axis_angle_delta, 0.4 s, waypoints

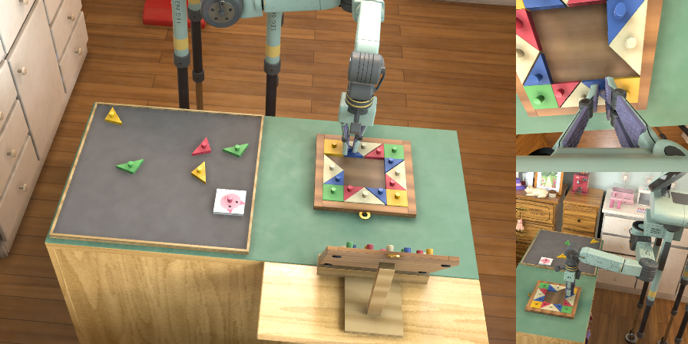R 567 366 781, 1 0 -100, -8 -100 0, 10. Base. Camera 1782 208 2022, -66 -4 -75, -9 100 3

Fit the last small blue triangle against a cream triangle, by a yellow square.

position: -0.1 -0.1 0.0; rotation: -0.17 0.98 0.05 0.3; gripper: 2.5
base: 0.0 0.0 0.0
